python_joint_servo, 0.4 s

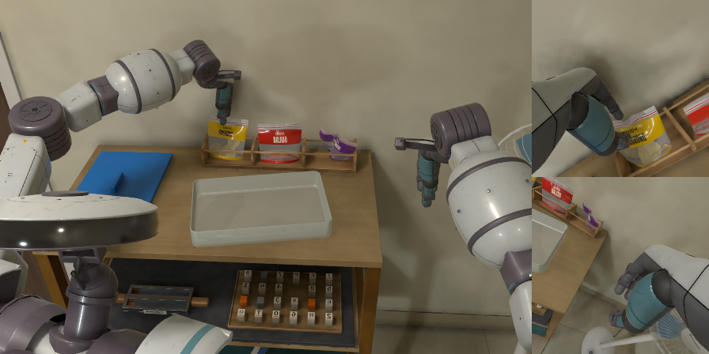R joints 141 73 -84 104 -93 74 -160, 740 -423 227, 0 0 -100, 98 20 0, 31, tips 22 32 153, 30 84 155, 6 83 154. L joints 140 28 -101 60 76 -67 48, 1038 210 149, -2 0 -100, -98 -22 2, 13, tips 22 -35 153, 23 -82 154, 9 -54 93. Torso joints 284. Camera -256 -485 947, 75 33 -58, 38 -93 -4
right.servo_j([2.468, 1.282, -1.465, 1.812, -1.619, 1.297, -2.788])
right.gripper.move(0.031)
right.move_thumb(0.022, 0.032, 0.153)
right.move_index(0.030, 0.084, 0.155)
right.move_middle(0.006, 0.083, 0.154)
left.servo_j([2.438, 0.483, -1.763, 1.039, 1.334, -1.166, 0.842])
left.gripper.move(0.013)
left.move_thumb(0.022, -0.035, 0.153)
left.move_index(0.023, -0.082, 0.154)
left.move_middle(0.009, -0.054, 0.093)
torso.move(0.284)

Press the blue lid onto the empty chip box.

right.servo_j([2.466, 1.283, -1.467, 1.813, -1.621, 1.295, -2.787])
right.move_thumb(0.022, 0.033, 0.153)
left.servo_j([2.479, 0.565, -1.774, 1.110, 1.330, -1.182, 0.863])
torso.move(0.285)
